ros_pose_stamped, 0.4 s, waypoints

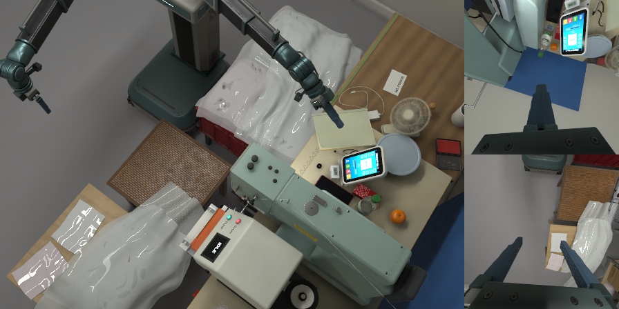R 760 26 1078, 0 0 -100, 0 100 0, 80. L 215 989 1192, 12 85 -52, -92 -10 -37, 0. Camera 972 1049 2582, -30 -20 -93, -59 81 2
right_pose: {position: {x: 0.7598, y: 0.0260, z: 1.0780}, orientation: {x: 0.000, y: -1.000, z: 0.000, w: 0.000}}
right_gripper: {position: 0.0800}
left_pose: {position: {x: 0.2153, y: 0.9894, z: 1.1920}, orientation: {x: -0.705, y: 0.512, z: 0.232, w: 0.432}}
left_gripper: {position: 0.0000}

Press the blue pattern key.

right_pose: {position: {x: 0.7600, y: 0.0260, z: 0.9778}, orientation: {x: 0.000, y: -1.000, z: 0.000, w: 0.000}}
left_pose: {position: {x: 0.2152, y: 0.9894, z: 1.0906}, orientation: {x: -0.705, y: 0.512, z: 0.232, w: 0.433}}
left_gripper: {position: 0.0004}
